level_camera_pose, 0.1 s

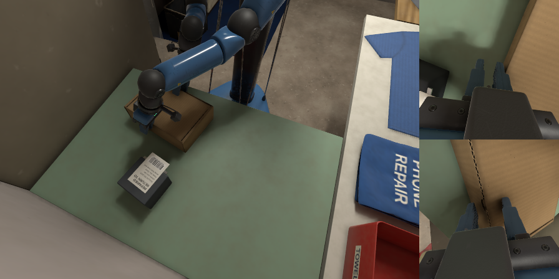R -130 625 553, -28 87 -41, -49 -50 -72, 41. L -239 624 383, -34 94 -3, 42 18 89, 18. Base. Camera 702, -2 88 47, 100 2 0
R467656388472587459451450428041 L440656346466594497542518589018 B500500500

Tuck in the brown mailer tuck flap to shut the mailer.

R467657388472587459451451428041
